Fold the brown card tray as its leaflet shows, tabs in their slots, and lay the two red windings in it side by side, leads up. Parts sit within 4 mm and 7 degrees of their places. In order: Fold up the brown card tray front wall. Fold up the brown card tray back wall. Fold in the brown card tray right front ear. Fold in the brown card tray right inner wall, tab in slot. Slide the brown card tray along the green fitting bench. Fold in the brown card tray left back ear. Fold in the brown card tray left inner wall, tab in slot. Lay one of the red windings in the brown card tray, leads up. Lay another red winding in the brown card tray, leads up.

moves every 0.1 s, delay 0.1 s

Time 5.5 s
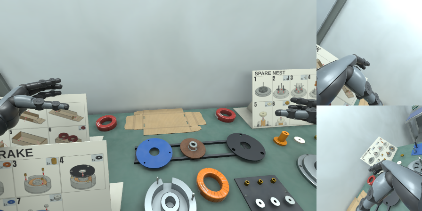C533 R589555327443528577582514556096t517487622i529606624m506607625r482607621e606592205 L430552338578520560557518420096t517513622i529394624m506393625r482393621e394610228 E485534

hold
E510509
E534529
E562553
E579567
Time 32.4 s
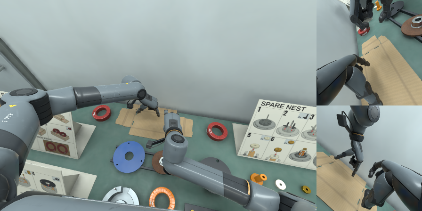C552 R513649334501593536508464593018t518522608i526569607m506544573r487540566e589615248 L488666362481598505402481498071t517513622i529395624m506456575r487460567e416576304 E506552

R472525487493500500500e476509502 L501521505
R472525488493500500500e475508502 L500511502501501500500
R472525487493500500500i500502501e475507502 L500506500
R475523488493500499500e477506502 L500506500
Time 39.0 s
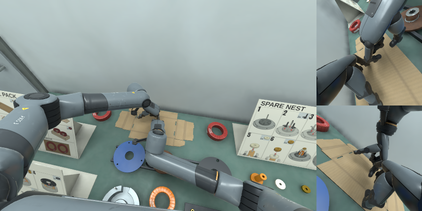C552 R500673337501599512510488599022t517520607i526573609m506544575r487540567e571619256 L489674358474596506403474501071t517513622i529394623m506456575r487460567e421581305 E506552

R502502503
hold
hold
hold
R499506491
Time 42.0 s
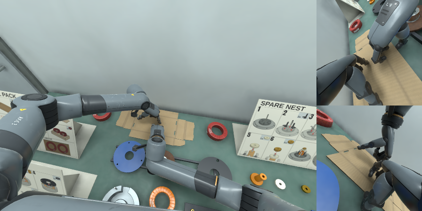C552 R499679334501599515509485598026t518516609i526573609m506544575r487540567e571620254 L489674357474596506403474499074t517513622i530388621m506456575r487460567e419581305 E506552

R501495504t500499501 L497513495i500501500
R500495503501500500500t500494502 Li500501500
R501495504 L496513496i500502500
R501494505 L497513497
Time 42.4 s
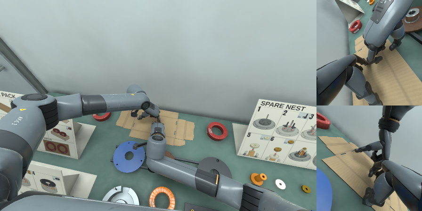C552 R500676336502599517509483598019t518523607i526573609m506544575r487540567e571620255 L490674357475597506403475499073t517513622i530390622m506456575r487460567e419581304 E506552

R501494505500500500500 Li500502500
R501497504 L496513497i500502500
Li500502500
Li500502500
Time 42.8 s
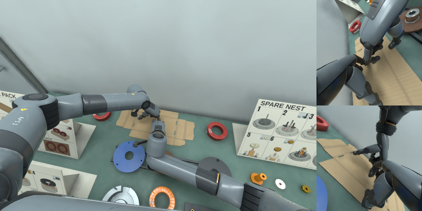C552 R501674337502598517509483598022t517520607i526573609m506544575r487540567e572620255 L490674357475597506403475500073t517513622i529391622m506456575r487460567e419581305 E506552

L495513497i500503501
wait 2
R498501501
Li500503501
hold
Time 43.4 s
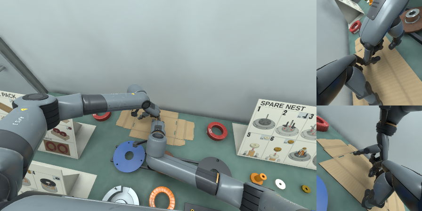C552 R500674337502598517509483598022t517520607i526573609m506544575r487540567e571620255 L490674357475597506403475500072t517513622i529391622m506456575r487460567e419581305 E506552

hold
R497502493499500500500 L491510493i500504501
R495503485498500500500 L488507490
R493502481498499500500 L486507488
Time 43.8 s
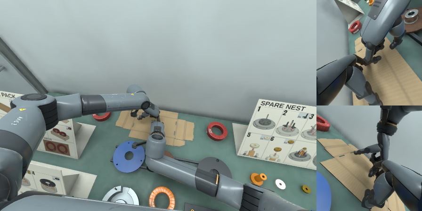C552 R499674335501599516509483598022t517520607i526573609m506544575r487540567e571620254 L489674355475597506403475500072t517513622i529392622m506456575r487460567e418581304 E506552

R493502481498499500500 L487507488
R496502488498500500500 L490507492
L494507496
R500501501 Li500502500
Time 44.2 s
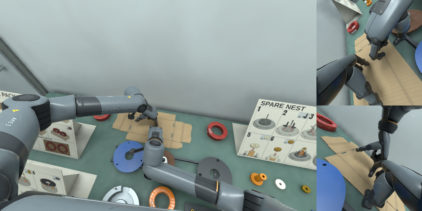C552 R497675328501599514509486599022t517520607i526573609m506544575r487540567e571621251 L486673353473596506404473500071t517513622i529394623m506456575r487460567e415580303 E506552

hold
Li500501500
R499503501 L499507501
R499505501 L503506504
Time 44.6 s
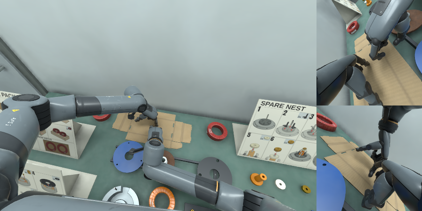C552 R497675328501599514509486599022t517520607i526573609m506544575r487540567e571621251 L486673353473596506404473501071t517513622i529394623m506456575r487460567e415580303 E506552

R500506501500501500500e500499503 L502506504i500499499
R500506502 L501505505i500497498
R500506502 L502495510501500502500i501495498
R500506501 L505486518503501500500i501494497
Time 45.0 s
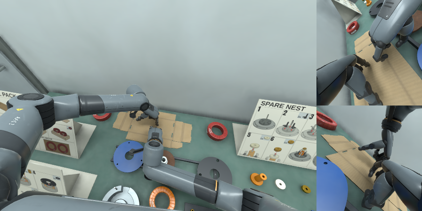C552 R497677328502599514510486599022t517520607i526573609m506544575r487540567e570621252 L488673354472596505404472502069t517513622i529397625m506456575r487460567e417580304 E506552

R500505501500501500500 L507487529505502499500i501495498
R499505499 L507495536506502500500i500497499
R499506499 L506505532505502501500i500499500
R500507500501500500500 L504511524504502500500
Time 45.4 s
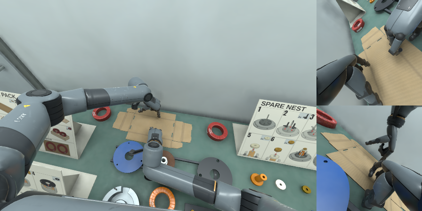C552 R497679328502599514510486598022t517520607i526573609m506544575r487540567e570621251 L491670367473596512404473503070t517513622i529396624m506456575r487460567e422579306 E506552

R501506501 L502516514e517506503
R500504502 L500518505
R501503505 L498515500
R502503508t500499501
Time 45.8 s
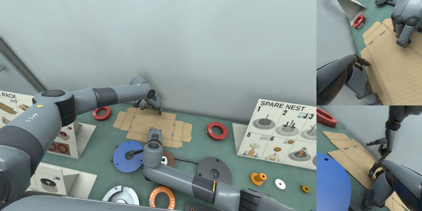C552 R497681330502599515510485598022t517520607i526573609m506544575r487540567e569621252 L492673373476596516403475504070t517513622i529395624m506456575r487460567e430581309 E506552

R503503511 Li500499500
R503503511t500499501
R503504510
Rt500502500
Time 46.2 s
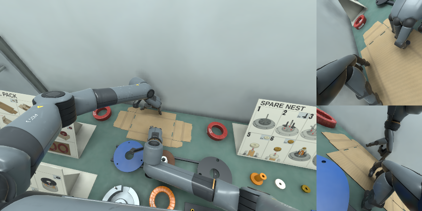C552 R497680331501599514510486598025t517517608i526573609m506544575r487540567e569621254 L492674373478596516403477503071t517513622i529395624m506456575r487460567e430582309 E506552

hold
Rt500504499
L498513498499500505500
R503504507t500505499 L498514497
R502503507501501500500
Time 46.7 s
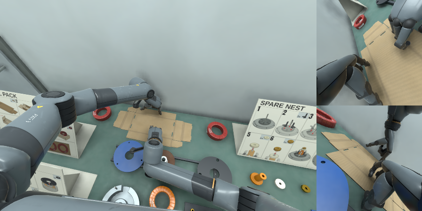C552 R497680332501599514510486598025t517517608i526573609m506544575r487540567e569621254 L492673373477596516403477502070t517513622i529395624m506456575r487460567e430582309 E506552

R502501507t500506499 L498515497
R502500507
R502498507t500507498 Li500498499
R502496507t500508498
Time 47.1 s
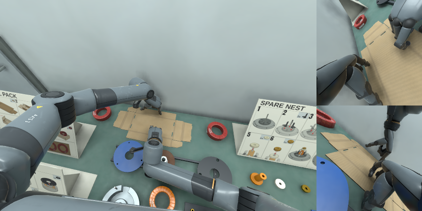C552 R497680332501599515511485598026t517516609i526573609m506544575r487540567e569621253 L492674373478596516403477502070t517513622i529395624m506456575r487460567e430582309 E506552

R503493507 L498514497
R503491507t500509497
R503490507
R503489507t500510497 Li500497499
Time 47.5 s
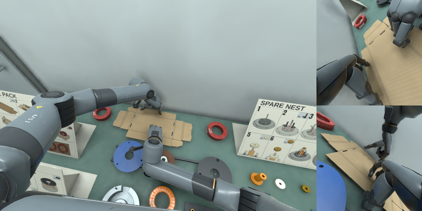C552 R497677332501599515511485598025t517517608i526573609m506544575r487540567e569621253 L492674373478596516403477502070t517513622i529396624m506456575r487460567e429582309 E506552

R503493508t500510497
Rt500510497
R503500507t500511497
Li500498499
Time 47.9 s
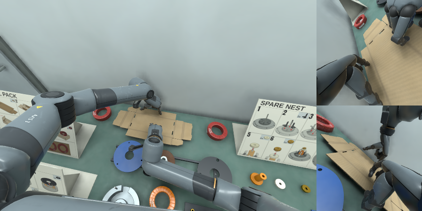C552 R497674332501599515511485598024t517518608i526573609m506544575r487540567e570621253 L492674373478596516403477502071t517513622i529394624m506456575r487460567e430582309 E506552

hold
Re503496508
Re509490521 Li500498499
Re514484532
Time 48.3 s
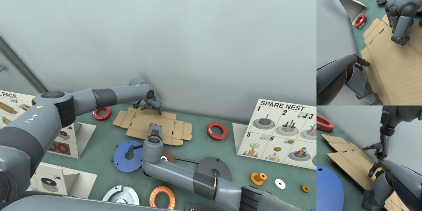C552 R497674332501599515511485598024t517518608i526573609m506544575r487540567e570621254 L492674373478596516403477501070t517513622i529395624m506456575r487460567e430582309 E506552

R503501507499500499500e515480537
R504502507e512478537
Re510475536
Re507473536 Li500496498
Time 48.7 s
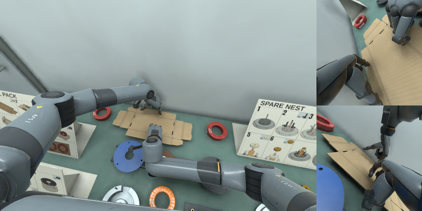C552 R497674332501599515511485598023t517519607i526573609m506544575r487540567e575613268 L492674373478596516403477502070t517513622i529396624m506456575r487460567e430582308 E506552

R505501507t500509498e504472535
Re501470534 Li500495498
R506501508e498470532 Li501495497
R506494509e500476522
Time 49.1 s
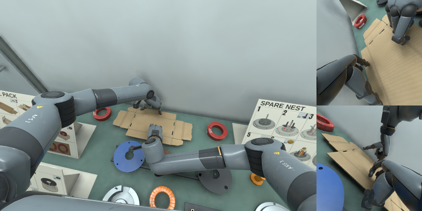C552 R496674332501599515511485598023t518519607i526573609m506544575r487540567e577602282 L492674373478596516403477502071t517513622i529395624m506456575r487460567e430582308 E506552

R506486511e504485512 Li501495497
R506481513e506489507
R506480514t499509499e506489506
R507478516e506488507 Li501495497
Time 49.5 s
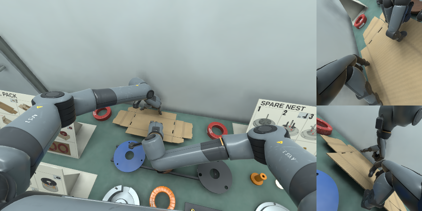C552 R497667333501599514511486598023t518519607i526573609m506544575r487540567e578595288 L492674373478596516403477501071t517513622i529393623m506456575r487460567e430582309 E506552

R507478518
R507479520t498510498
R508480521
R508481523
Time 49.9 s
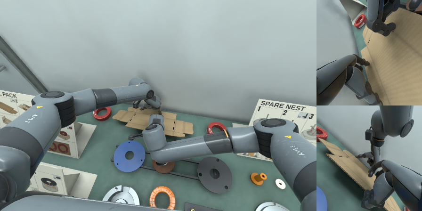C552 R498657338501599514511486598023t518519608i526573609m506544575r487540567e581590291 L492674374477596516403477501072t517513622i529393623m506456575r487460567e430582309 E506552

R509482524 Li501495497
R509484525e503486507
R509486527
R509489527500501499500t499507500
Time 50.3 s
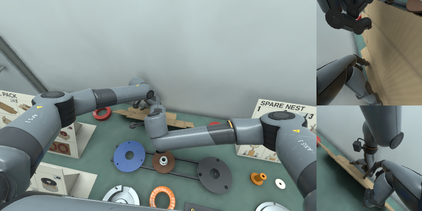C552 R499648345501599515511485598020t517522606i526573609m506544575r487540567e583585293 L492674374477596516403477501072t517513622i529393623m506456575r487460567e430582309 E506552

R509492525t500505501e501486507 Li501495497
R507498518500500499500t500503502e501487506
R505503510t500501503 Li501494497
R503511498t500500503e501509495
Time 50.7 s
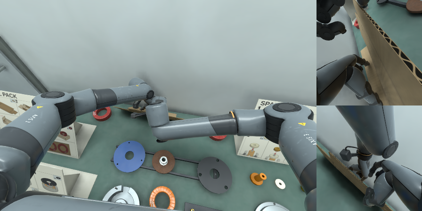C552 R501643352502599515511485598017t517525605i526573609m506544575r487540567e583580296 L492674373477596516403477501072t517513622i529393623m506456575r487460567e430582308 E506552

R501517488t500499503
R499523483t500499503
R499525483t499499503
R500525484t499500502
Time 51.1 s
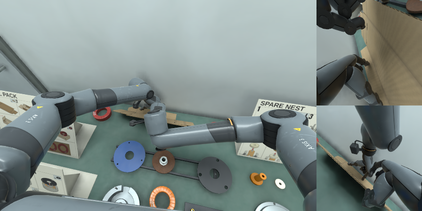C552 R499649345502599515511485598021t517521608i526573609m506544575r487540567e582584294 L492674374477596516403477501072t517513622i529393623m506456575r487460567e430582309 E506552

R500524487t499501501
R502516493
R503508500
Rt499503499
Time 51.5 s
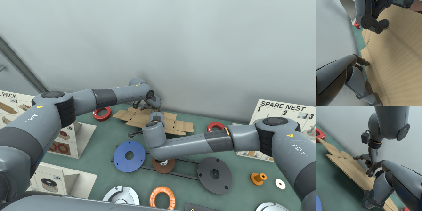C552 R499656338502599515511485598024t517518609i526573609m506544575r487540567e581589291 L492674373478596516403477502072t517513622i529393623m506456575r487460567e430582308 E506552

hold
R502502503t499502499i500502500
R500506499501499500500t499495503i501508503
R498511495503498500500t499490508i501510508
R496511492506498500500t500490507e496505499
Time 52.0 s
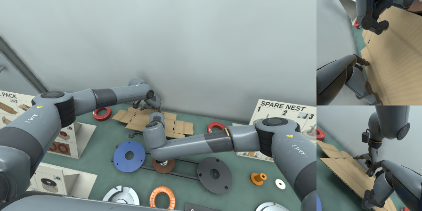C552 R498657338502599515511485598025t517518609i527576610m506544575r487540567e581590290 L492674373478596516403477502072t517513622i529393623m506456575r487460567e430582308 E506552

R497508491508497500500i500504504 Li501494497
R498509493510496500500
R498512495510496500500
R500514502510497500500 L500510495
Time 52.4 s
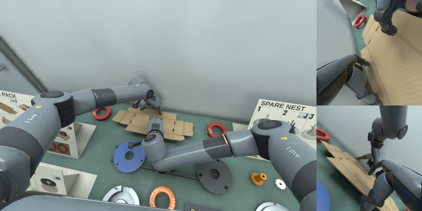C552 R497660334502596527506473596039t517508616i527584617m506544575r487540567e580592289 L492674373478596515403477502072t517513622i529392623m506456575r487460567e429582308 E506552

R502515510509497500500 L500506495
R502515510506498500500 L500502496
R501514503502499500500 L499497497
R500515499499500500500e494503499 L497488495499501503500
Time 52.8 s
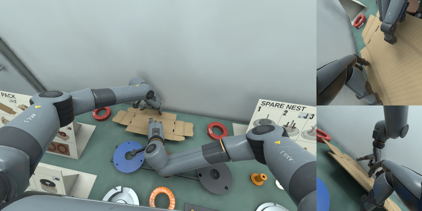C552 R497666336501592539502461592039t517508616i527584617m506544575r487540567e577595287 L491673372476596515403475502072t517513622i529392622m506456575r487460567e428581307 E506552

R500515499498500500500 L493480494498502502500
R500513500497501500500 L483483487497501502500i500501500
R499510500496501500500 L473491478496500501500i500503501
R499505501497501500500 L469496474495500500500i500503501
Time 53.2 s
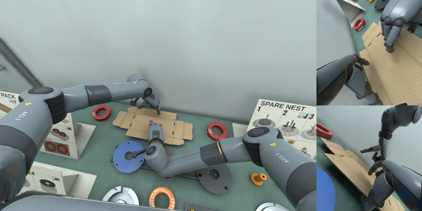C552 R496672336501593537503463593039t517508616i527584617m506544575r487540567e575597286 L488667368473596513404473504072t517513622i529392622m506456575r487460567e422578307 E506552

L470499474496500500500
L477508478496500501500
L485517483496500501500e492501494
L493520490
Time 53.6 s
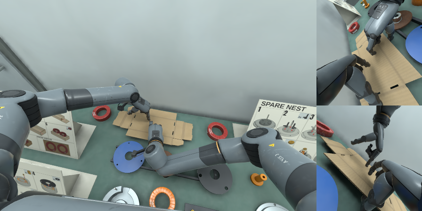C552 R497674336502594534504466594039t517508616i527584617m506544575r487540567e575597286 L476667358473596508404473506069t517513622i529398625m506456575r487460567e410575301 E506552

L497518496
L498518498
Rt500501499 L498520498i500496499
Rt500502499 L498519498i501495498
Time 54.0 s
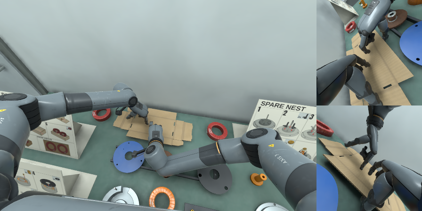C552 R497674336502594535504465594041t517507617i527584617m506544575r487540567e574597286 L474673356475597506404474506069t517513622i529398625m506456575r487460567e410577301 E506552

R500498502t500503498 Li501494498
Li501494498
Rt501504498 Li501493498
Li501493497
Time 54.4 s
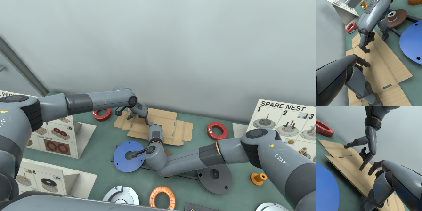C552 R497674336502594535503465594041t517507616i527584617m506544575r487540567e575598287 L474674356477597505403477507069t517513622i529398625m506456575r487460567e410578301 E506552

R501497502 L500515498i501493497
R503494504500499500500t501504499 L500514498i501493497
R504490506502497500500 L500513498i501491497
R505488508503497500500t500504498
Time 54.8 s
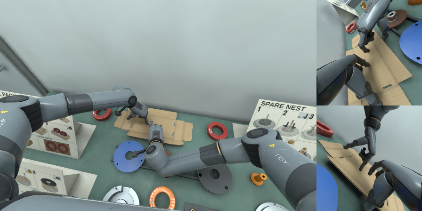C552 R497673337501593536503464593040t517507616i527584617m506544575r487540567e576597287 L474674356478597505403477507069t517513622i529398625m506456575r487460567e411578301 E506552

R504488510504498501500 L499513497i501491497
R504489513503500501500
R505491515502500500500t500504498e503491506
R506494516
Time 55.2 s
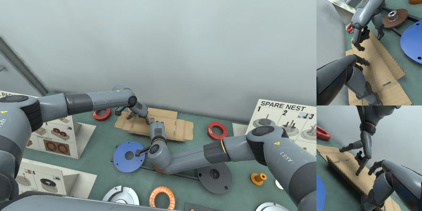C552 R499669340500591542500458591040t517508615i527584617m506544575r487540567e578595287 L474674356477597506403477506072t517513622i529393623m506456575r487460567e410578301 E506552

R506497518t500505499 Li500497499
R507500519 Li500498499
R508503518 Li500499500
R508506517 Li500501500
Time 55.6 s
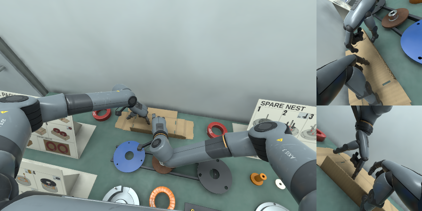C552 R501667345500590543499457590040t517508615i527584617m506544575r487540567e579592289 L474674357477597506403477505073t517513622i529391622m506456575r487460567e410578301 E506552

R508508516 Li500501501
R507508512 Li500502501
R507507509 Li500503501
Rt498504499 Li500503501
